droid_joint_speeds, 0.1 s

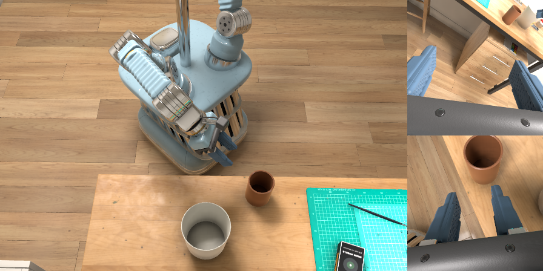R joints 39 11 35 63 -1 73 136, 566 -374 160, 57 30 -76, 50 -87 3, 41. L joints -1 -33 -17 110 37 67 129, 344 284 203, 66 -67 -33, -56 -74 38, 94. Torso joints 249. Camera 871 -760 1043, -38 37 -85, 70 72 0

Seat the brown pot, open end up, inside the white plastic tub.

[-0.73, 0.43, -0.14, -0.33, -0.66, -0.05, 0.83, 0.56, 0.00, 0.00, 0.00, 0.00, 0.00, 0.00, 0.00, 0.00, 0.000]
